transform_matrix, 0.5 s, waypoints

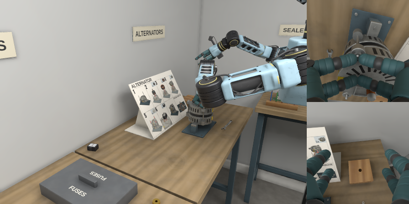R 585 -301 330, 78 -9 -61, -11 -99 0, 87, tips 19 -52 131, 19 52 131, -19 52 131, -19 -52 131. L 446 3 140, 4 -16 -99, 98 21 1, 1, tips 19 8 109, 19 -9 109, -19 -6 108, -19 6 108. Base. Camera 83 1064 565, 50 -79 -34, -84 -54 0
right matrix: 0.609 -0.114 0.785 0.585 -0.071 -0.993 -0.090 -0.301 0.790 -0.001 -0.613 0.330; gripper: 0.087; thumb: 0.019 -0.052 0.131; index: 0.019 0.052 0.131; middle: -0.019 0.052 0.131; ring: -0.019 -0.052 0.131
left matrix: -0.202 0.979 0.042 0.446 0.965 0.206 -0.164 0.003 -0.169 0.007 -0.986 0.140; gripper: 0.001; thumb: 0.019 0.008 0.109; index: 0.019 -0.009 0.109; middle: -0.019 -0.006 0.108; ring: -0.019 0.006 0.108
base: 0.000 0.000 0.000

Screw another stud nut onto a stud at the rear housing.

right matrix: 0.609 -0.114 0.785 0.585 -0.070 -0.993 -0.090 -0.302 0.790 0.000 -0.613 0.330
left matrix: 0.825 0.547 -0.142 0.425 0.540 -0.837 -0.089 0.011 -0.168 -0.003 -0.986 0.138; gripper: 0.000; thumb: 0.019 0.002 0.105; index: 0.019 -0.001 0.103; middle: -0.019 -0.001 0.103; ring: -0.019 0.001 0.103
